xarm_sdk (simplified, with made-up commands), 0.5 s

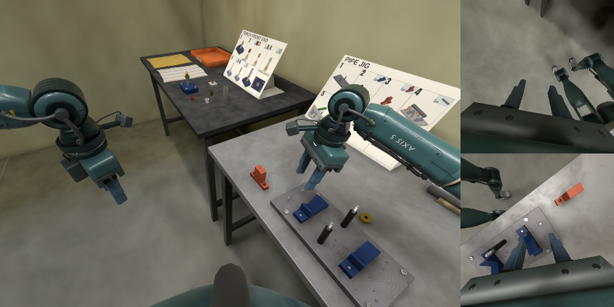R 460 -194 947, -3 16 -99, 99 14 -1, 46. L 387 254 984, 0 0 -100, -65 -76 0, 46. Base. Head 0 41. Camera 113 0 1334, 75 0 -66, 0 -100 0
right.set_servo_cartesian([460.2, -194.3, 947.4, -179.4, -9.4, 98.1])
right.set_gripper_position(355)
left.set_servo_cartesian([386.5, 254.1, 984.3, -179.9, 0.2, -40.2])
left.set_gripper_position(355)
base.move(0.0, 0.0, 0.0)
head.move(0.1, 41.4)

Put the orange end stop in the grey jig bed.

right.set_servo_cartesian([488.5, -166.1, 938.3, -180.0, -6.5, 78.0])
left.set_servo_cartesian([386.5, 254.2, 984.3, -180.0, 0.2, -40.2])
base.move(0.0, -0.1, 0.0)
